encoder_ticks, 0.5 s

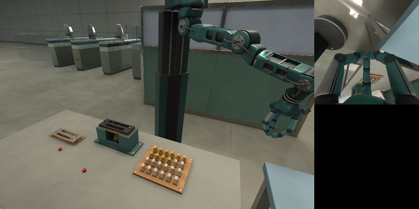R joints -12 74 2 21 -98 61, 605 123 114, 2 -23 -97, 69 -70 18, 7, tips 0 -14 151, 9 5 150, -9 5 150. Torso joints 723. Base. Camera 938 -493 486, -85 30 -43, 33 94 2
1906,2893,2068,2292,930,2737,7,0,-14,151,9,5,150,-9,5,150,723,0,0,2048

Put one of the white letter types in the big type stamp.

1935,2870,2118,2297,929,2777,16,0,-16,152,14,8,153,-14,8,153,723,0,0,2048
